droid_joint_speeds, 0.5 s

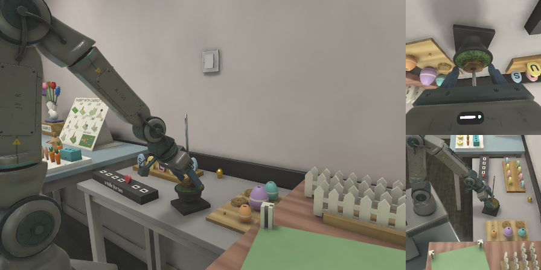R joints 20 1 -14 138 4 5 -4, 420 -244 89, 48 -33 -81, 56 83 0, 69. Torso joints 301. Base. Camera -323 -451 381, 96 20 -19, 20 -98 -4

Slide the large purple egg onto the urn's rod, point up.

[0.29, -0.36, 0.17, 0.09, -0.51, 0.26, 0.53, 0.37, 0.000, 0.000, 0.000, 0.000]
